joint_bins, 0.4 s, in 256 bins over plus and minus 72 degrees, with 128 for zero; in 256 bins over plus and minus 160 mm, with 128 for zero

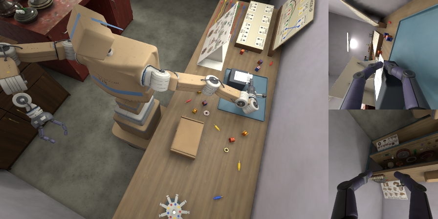R joints 121 38 -107 105 -42 14 17, 480 -102 981, 31 58 -75, -88 48 0, 51, tips 0 -34 146, 0 33 146. L joints 124 129 -109 38 -16 -96 134, -329 768 883, -97 -7 -23, 20 28 -94, 0, tips 0 7 145, 0 -7 146. Torso joints 392. Base. Camera 473 516 1785, -39 -20 -90, -40 92 -3

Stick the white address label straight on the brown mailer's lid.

128 128 128 128 128 128 128 104 128 128 128 128 128 128 124 128 134 131 127 124 125 0 128 127 128 128 129 127 128 128 128 128
